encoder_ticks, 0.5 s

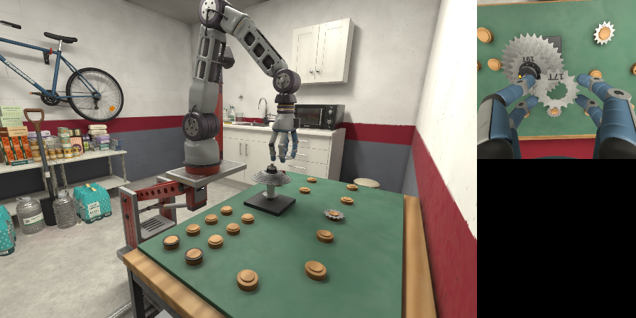R joints -6 8 130 0 42 -84, 670 38 185, 1 0 -100, 2 100 0, 61, tips 19 -39 147, 18 39 147, -18 39 147, -18 -39 147. Torso joints 391. Camera 994 -657 359, -59 77 -24, 80 61 1
1984,2134,3525,2049,2526,1097,61,19,-39,147,18,39,147,-18,39,147,-18,-39,147,391

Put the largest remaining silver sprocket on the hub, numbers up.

2071,2120,3561,2045,2506,1009,59,19,-38,147,18,37,147,-18,37,147,-18,-37,147,391
